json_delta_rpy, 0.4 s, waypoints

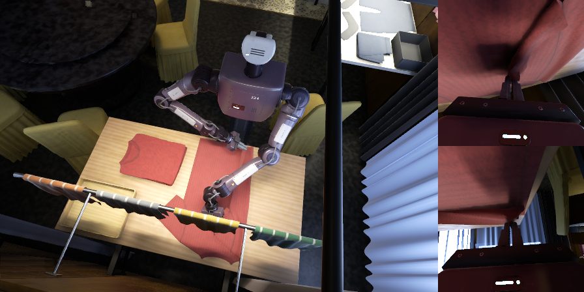R 150 51 859, -1 82 -58, -100 -1 0, 5. L 644 -23 834, 57 29 -77, -1 94 35, 3. Base. Camera 881 -11 2265, -45 -6 -89, -22 98 4

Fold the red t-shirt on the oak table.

{"right": {"position": {"x": 0.9, "y": 16.2, "z": -5.3}, "grip": 0.06}, "left": {"position": {"x": 0.4, "y": 4.8, "z": -0.3}, "rotation": {"roll": 0.1, "pitch": 0.0, "yaw": 0.0}, "grip": 0.05}, "base": {"forward": 0.0, "left": 0.1, "turn_left": 0.0}}
